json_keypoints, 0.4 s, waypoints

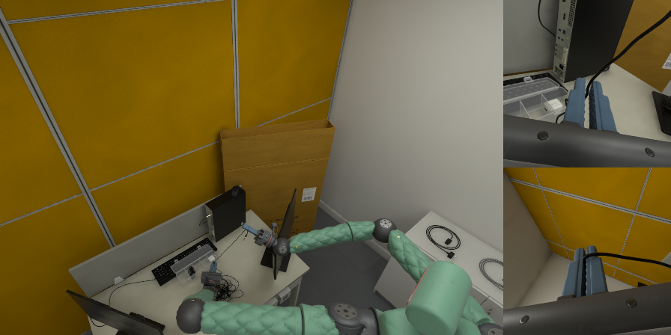R 499 674 605, 16 90 40, 47 28 -84, 2. L 522 868 197, 99 8 -10, 8 -100 0, 7. Camera -384 524 1702, 77 11 -63, 14 -99 1
{"right": {"points": [480.1, 565.4, 557.4, 493.7, 670.8, 614.1, 504.1, 677.1, 595.7]}, "left": {"points": [403.1, 858.3, 208.9, 523.2, 854.2, 197.4, 521.1, 881.3, 197.5]}}

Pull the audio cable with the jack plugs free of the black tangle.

{"right": {"points": [479.0, 561.5, 580.9, 492.9, 666.8, 637.8, 502.4, 672.6, 621.2]}, "left": {"points": [403.1, 855.5, 196.1, 523.8, 856.5, 191.8, 520.2, 884.8, 191.8]}}
